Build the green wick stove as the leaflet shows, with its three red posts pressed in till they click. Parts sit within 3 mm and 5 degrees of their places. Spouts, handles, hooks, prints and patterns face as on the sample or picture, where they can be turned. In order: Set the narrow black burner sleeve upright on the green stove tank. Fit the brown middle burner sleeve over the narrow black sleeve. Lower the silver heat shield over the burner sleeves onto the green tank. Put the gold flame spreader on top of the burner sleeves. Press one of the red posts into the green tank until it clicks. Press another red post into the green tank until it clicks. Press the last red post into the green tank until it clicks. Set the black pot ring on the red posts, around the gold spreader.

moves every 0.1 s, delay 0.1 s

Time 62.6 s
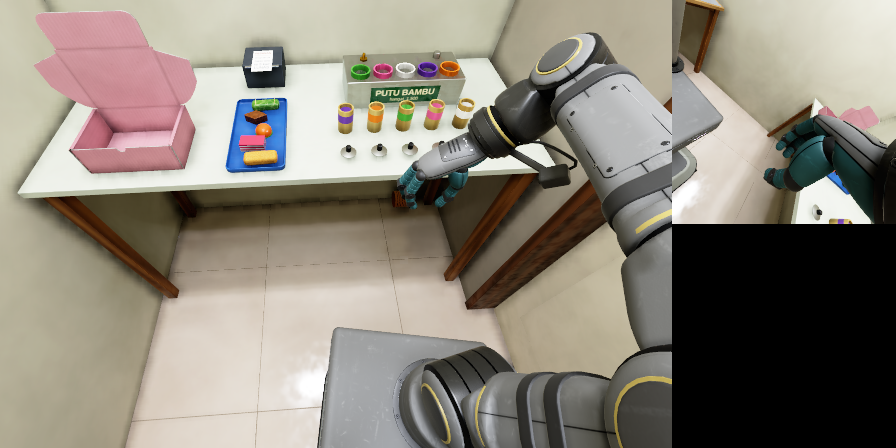C556 R533592323500600500400500501027t513519604i518559605m503559605e549545249 E506556

B500500523
B500500519
B500500515
B500500510
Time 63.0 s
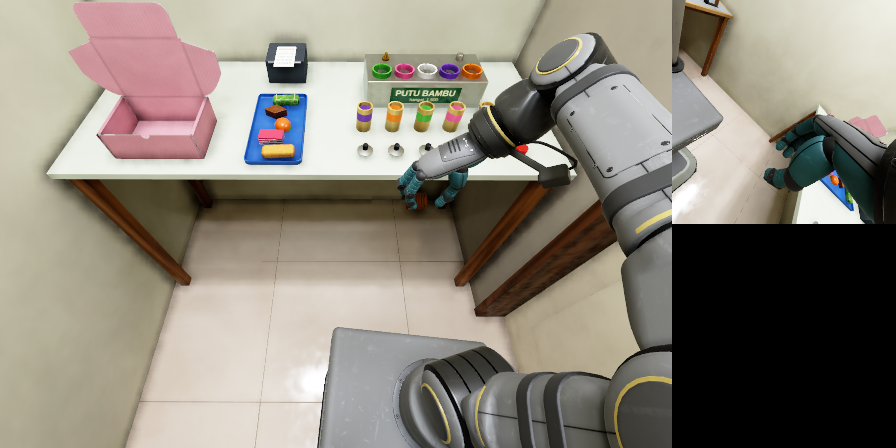C556 R533592323500600500400500501027t513519604i518559605m503559605e549545249 E506556

B500500505
hold
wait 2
R501502501
R501505501e500505500
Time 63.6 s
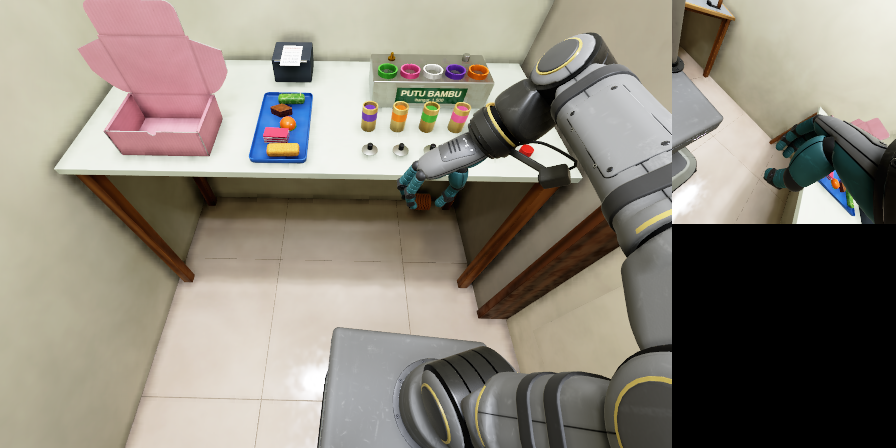C556 R533592323500600500400500501027t513519604i518559605m503559605e549545249 E506556

R500509501e500509500
R500512500e500515500
R500516500e500518500
R501520500e500522500
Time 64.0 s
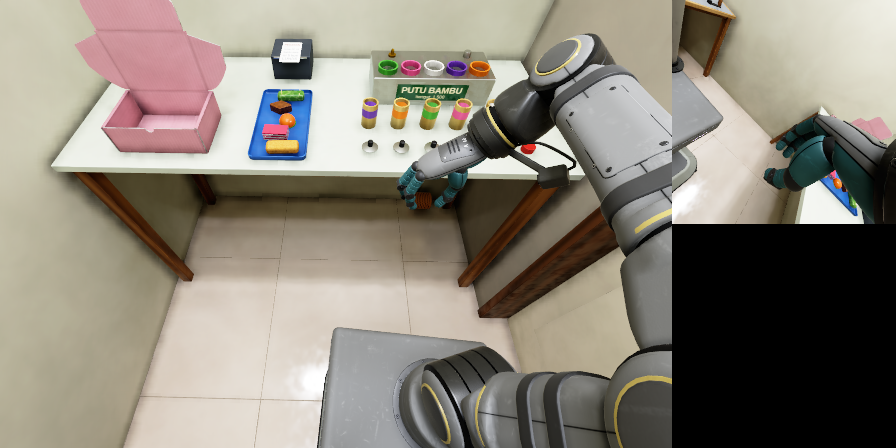C556 R533592323500600500400500501027t513519604i518559605m503559605e549544249 E506556

R501524501e500524500
R501528501e500525500
R500531501e500525500
R500530500e500525500
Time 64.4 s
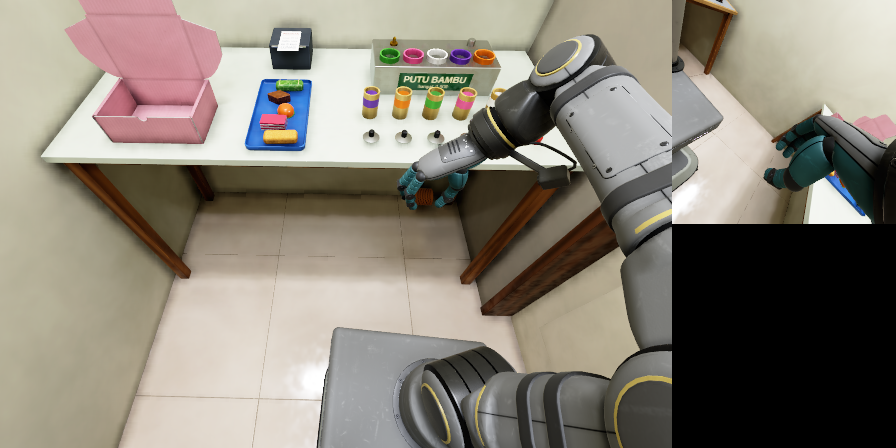C556 R533593323500600500400500501027t513519604i518559605m503559605e549544249 E506556

R500527500e500525500
R501524500e500525500
R501524501e500525500
R501524501e500525500
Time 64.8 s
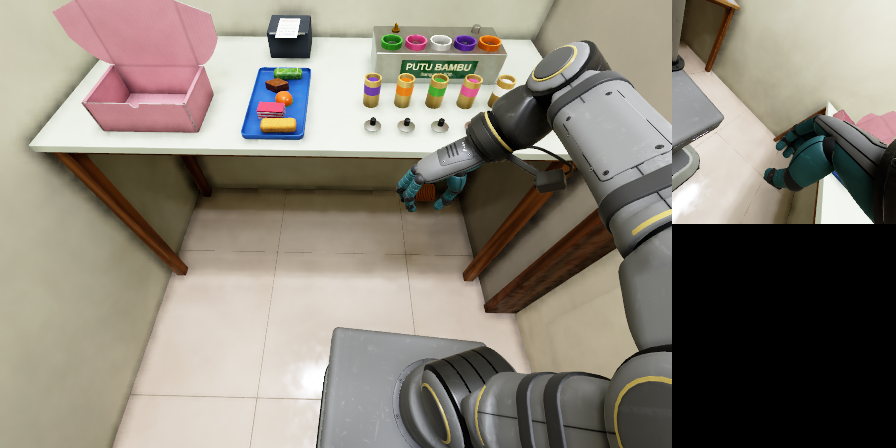C556 R533594323500600500400500501027t513519604i518559605m503559605e549545249 E506556

R500525501e500525500
R500524500e500525500
R500525500e500525500
R501525500e500525500
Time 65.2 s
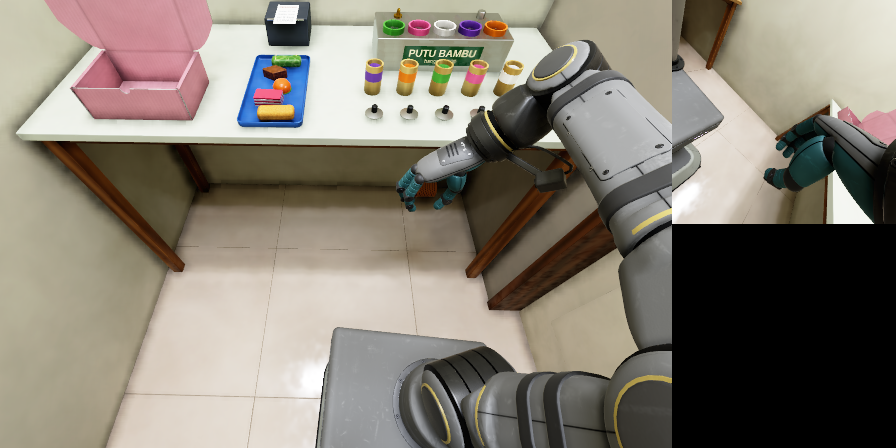C556 R533594323500600500400500501027t513519604i518559605m503559605e549544249 E506556

R501524501e500525500
R501525501e500525500
R500525501e500525500
R500525500e500525500
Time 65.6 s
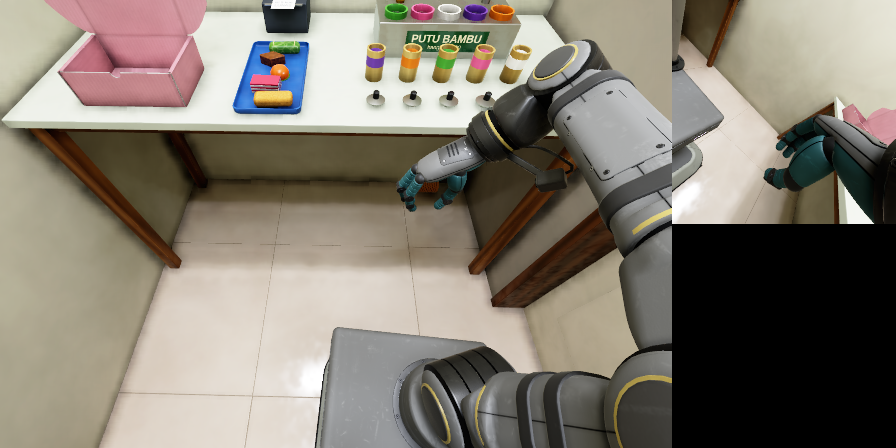C556 R533594323500600500400500501027t513519604i518559605m503559605e549544249 E506556

R500524500e500525500
R501525500e500525500
R501525501e500525500
R501525501e500525500
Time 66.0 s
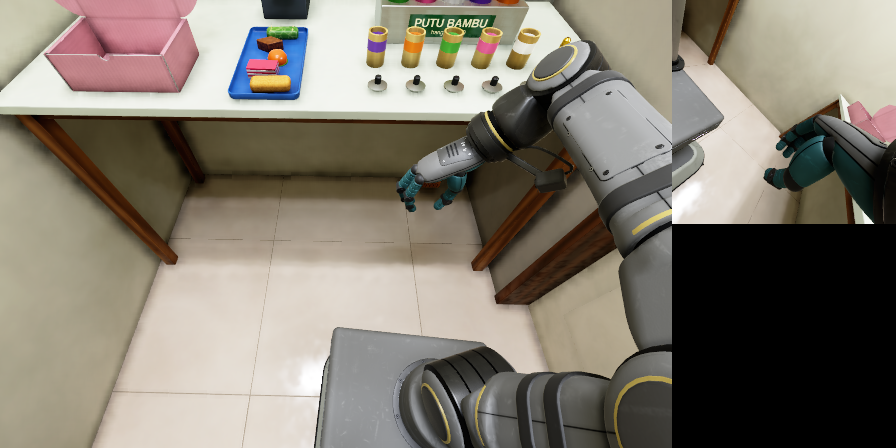C556 R533594323500600500400500501027t513519604i518559605m503559605e549544249 E506556

R500524501e500525500
R500525500e500525500
R500525500e500525500
R500524500e500525500
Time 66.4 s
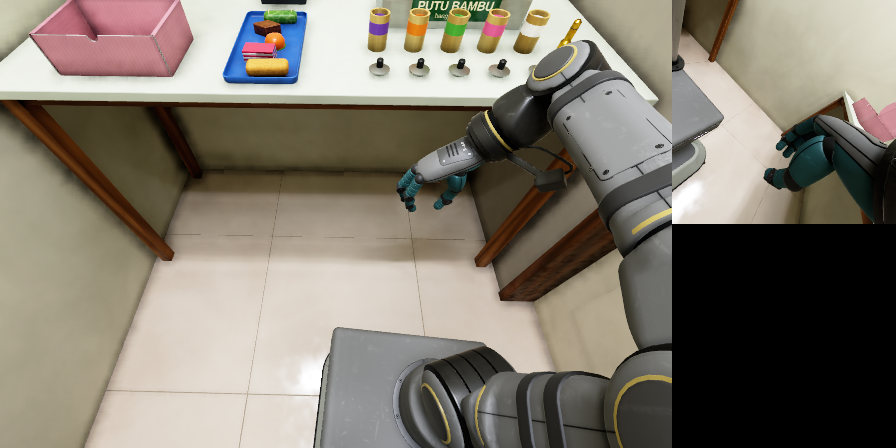C556 R533594323500600500400500501027t513519604i518559605m503559605e549544249 E506556

R500525500e500525500
R500524501e500525500
R501525501e500525500
R501524501e500525500
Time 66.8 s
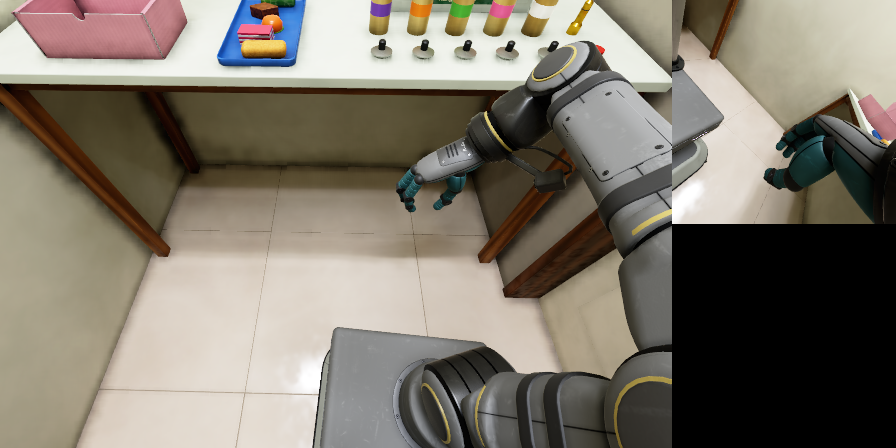C556 R533594323500600500400500501027t513519604i518559605m503559605e549544249 E506556

R501525500e500525500
R500524500e500525500
R500525500e500525500
R500525500e500525500
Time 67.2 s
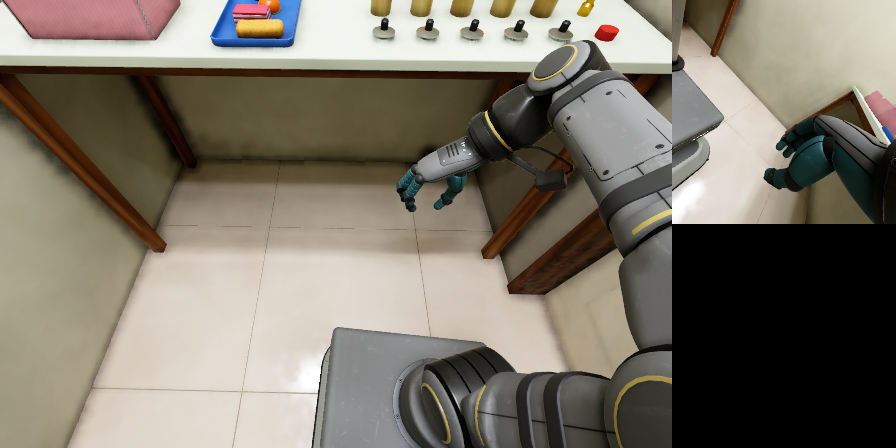C556 R533594323500600500400500501027t513519604i518559605m503559605e549544249 E506556

R501525501e500525500
R501524501e500525500
R500524501e500525500
R500525500e500525500
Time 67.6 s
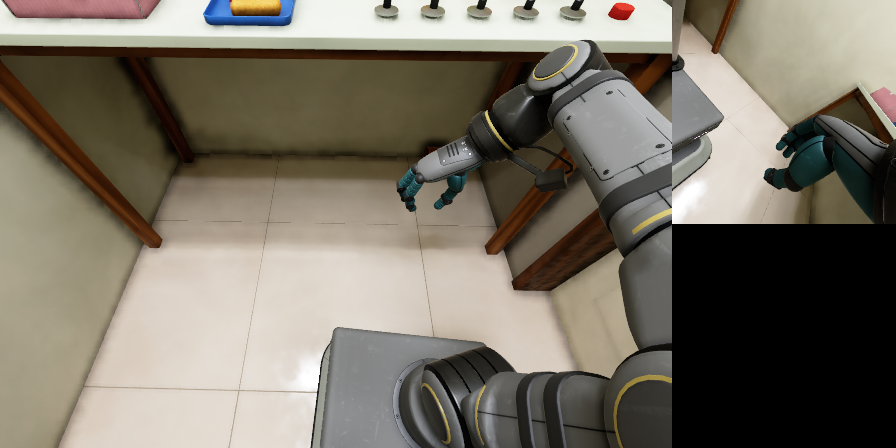C556 R533594323500600500400500501027t513519604i518559605m503559605e549544249 E506556

R500524500e500525500
R501521500e500525500
R500516500e500523500
R500512500e500518500
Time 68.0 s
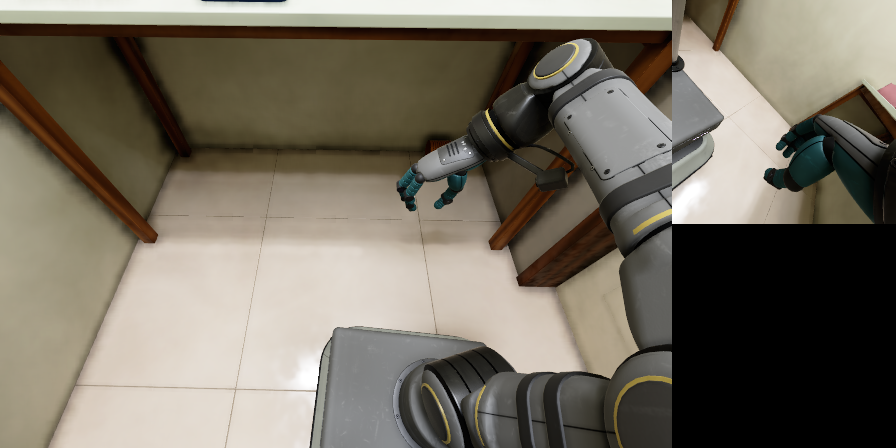C556 R533593323500600500400500501027t513519604i518559605m503559605e549545249 E506556

R500508501e500511500
R501505501
hold
hold
